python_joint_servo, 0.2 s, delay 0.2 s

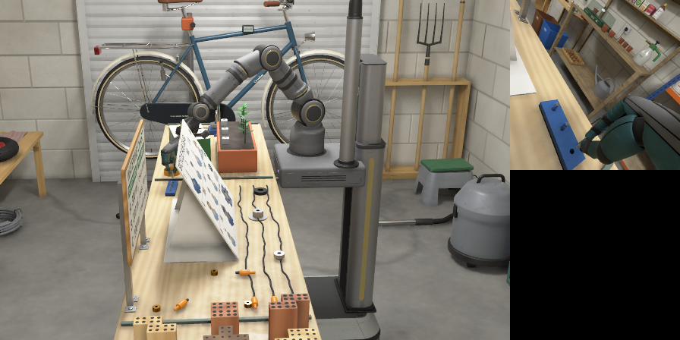R joints -15 32 10 96 10 12 -10, 549 253 56, 1 13 -99, 91 42 6, 0, tips 13 32 104, 14 47 105, 5 37 57. Torso joints 521. Base. Camera 392 2197 766, -6 -94 -34, -100 6 0
arm.servo_j([-0.266, 0.557, 0.176, 1.675, 0.178, 0.213, -0.176])
arm.gripper.move(0.000)
arm.move_thumb(0.013, 0.032, 0.104)
arm.move_index(0.014, 0.047, 0.105)
arm.move_middle(0.005, 0.037, 0.057)
torso.move(0.521)
base.move(0.000, 0.000, 0.000)

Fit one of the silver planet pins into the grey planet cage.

arm.servo_j([-0.276, 0.498, 0.160, 1.658, 0.174, 0.289, -0.157])
arm.move_thumb(0.014, 0.034, 0.104)
arm.move_index(0.014, 0.044, 0.104)
arm.move_middle(0.005, 0.037, 0.058)
